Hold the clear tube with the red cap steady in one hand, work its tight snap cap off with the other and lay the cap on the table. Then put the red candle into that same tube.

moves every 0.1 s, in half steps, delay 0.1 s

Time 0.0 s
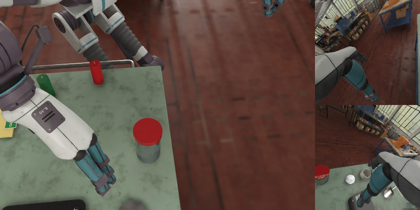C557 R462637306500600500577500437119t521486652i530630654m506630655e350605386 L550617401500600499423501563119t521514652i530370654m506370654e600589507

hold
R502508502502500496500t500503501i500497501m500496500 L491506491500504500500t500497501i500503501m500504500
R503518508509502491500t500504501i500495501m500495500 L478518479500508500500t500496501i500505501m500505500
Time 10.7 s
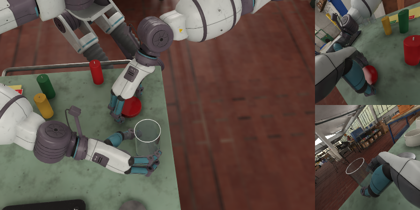C557 R492698344569547555562500422063t522516653i530600655m506600654e339648385 L476706383500600500557500582089t521497653i530388655m506388654e592643461

L500452500
L500426500e499450506
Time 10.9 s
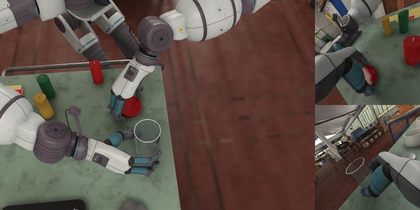C557 R492698344569547555562500422063t522516653i530600655m506600654e339648385 L476705383500600500557500582089t521497653i530388655m506388654e593642461

L500410500e499442508
L496398503500504500500e495440507
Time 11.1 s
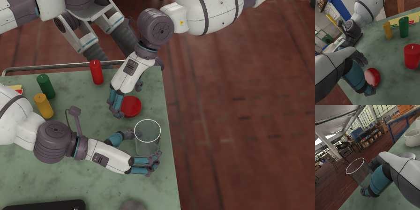C557 R492698344569547555562500422063t522516653i530600655m506600654e339648385 L476697383500600500557500582089t521497653i530388655m506388654e592637462

L488400513500508500500e495448505
L474416527500518500500e490462501
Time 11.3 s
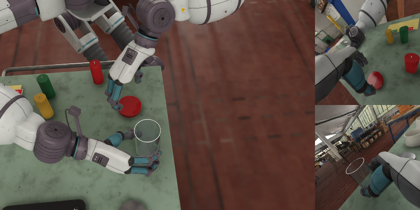C557 R492698344569547555562500422063t522516653i530600655m506600654e339648385 L476686383500600499558501582089t521497653i529388655m506388654e592631463

L462438542502530500500e489480495
L456464549502534500500
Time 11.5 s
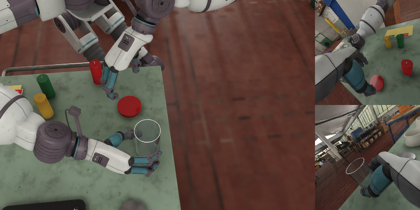C557 R492698344569547555562500422063t522516653i530600655m506600654e339648385 L473676386500600499563501578089t521497653i529388655m506388654e591626463

L453488551502536500500
L453500551500536500500
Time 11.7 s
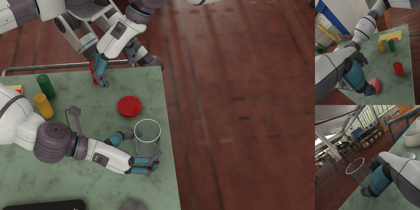C557 R492698344569547555562500422063t522516653i530600655m506600654e339648385 L468671392500600500572500569089t521497653i529388655m506388654e590625462

L454502549500536500500
L453502551502536500500e485524476
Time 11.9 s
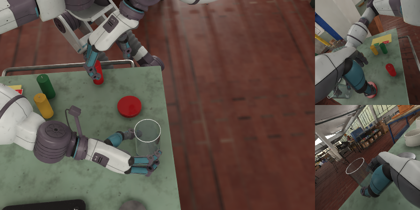C557 R492698344569547555562500422063t522516653i530600655m506600654e339648385 L463671397500600499581500559089t521497653i529388655m506388654e589628460

L453502551502536502500e483516478
L456502549502536502500e480486483
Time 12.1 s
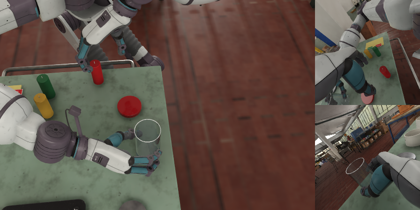C557 R492698344569547555562500422063t522516653i530600655m506600654e339648385 L460671401500600499587500550089t521497653i529388655m506388654e587630457

L458500545502532500500e477458489
L467500534502524500500e481456494
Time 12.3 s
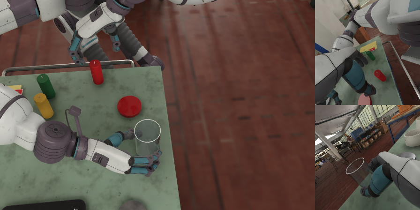C557 R492698344569547555562500422063t522516653i530600655m506600654e339648385 L453671408500600499594501534089t521497653i529388655m506388654e585629455

L479502522502516500500e488472497
L493502509e494480501
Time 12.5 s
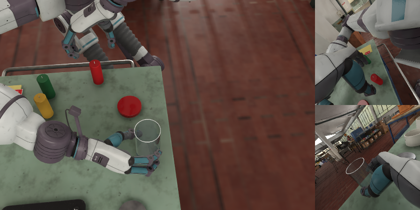C557 R492698344569547555562500422063t522516653i530600655m506600654e339648385 L449671412500600499597500525089t521497653i529388655m506388654e583624455

L498502504e498482504
Le499486504
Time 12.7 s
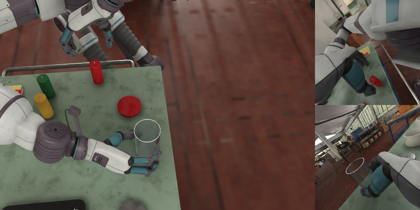C557 R492698344569547555562500422063t522516653i530600655m506600654e339648385 L448672414500600500598500522089t521497653i529388655m506388654e582621455

hold
hold
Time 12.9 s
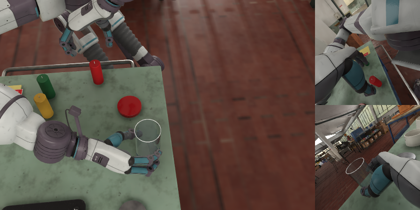C557 R492698344569547555562500422063t522516653i530600655m506600654e339648385 L448672414500600500598500522089t521497653i529388655m506388654e581619455

hold
L502518496t500499500i500502500m500502500e499488504
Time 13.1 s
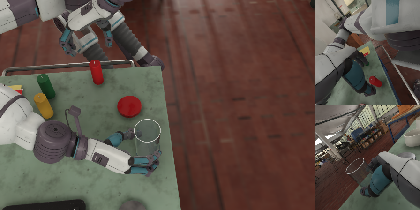C557 R492698344569547555562500422063t522516653i530600655m506600654e339648385 L448672414500600500597500522089t521497653i529388655m506388654e581619455

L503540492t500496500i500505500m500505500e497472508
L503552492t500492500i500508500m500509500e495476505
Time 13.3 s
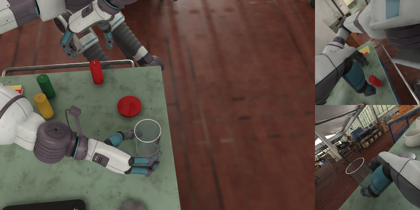C557 R492698344569547555562500422063t522516653i530600655m506600654e339648385 L448674413500600500597500522087t521496653i529389655m506389654e581618455

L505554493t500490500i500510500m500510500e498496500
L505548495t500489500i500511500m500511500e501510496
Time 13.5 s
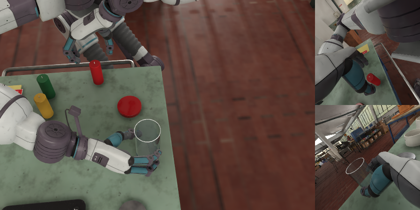C557 R492698344569547555562500422063t522516653i530600655m506600654e339648385 L449680412500600500597500522077t521491653i529394655m506394654e581615456

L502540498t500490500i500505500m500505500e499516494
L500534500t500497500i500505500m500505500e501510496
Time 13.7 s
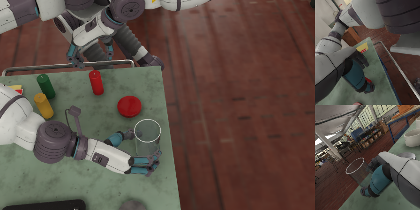C557 R492698344569547555562500422063t522516653i530600655m506600654e339648385 L449685412500600500597500522063t521485653i529401655m506401655e581616455

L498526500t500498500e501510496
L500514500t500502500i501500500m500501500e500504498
